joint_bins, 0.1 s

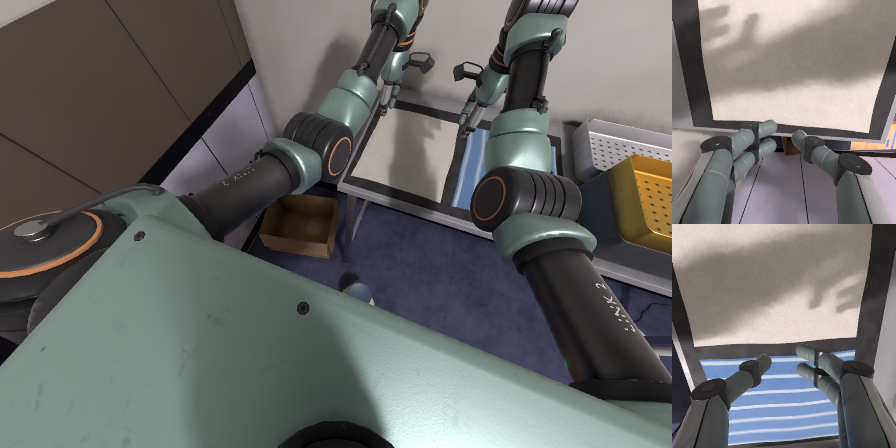R joints 69 -14 48 -7 -114 10, 688 -111 911, 5 0 -100, 100 0 5, 26, tips 0 -22 146, 12 21 147, -12 21 146. L joints 68 -14 51 -6 -115 10, 686 96 915, 6 0 -100, -100 0 -6, 16, tips 0 17 145, 12 -16 146, -12 -16 146. Torso joints 572. Base. Camera 129 10 1313, 41 18 -89, 37 -93 -2

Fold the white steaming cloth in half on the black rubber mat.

121 127 137 125 128 127 50 128 130 128 128 127 128 128 127 128 125 128 130 127 129 128 33 128 128 128 128 128 128 128 128 128 128 128 128 128
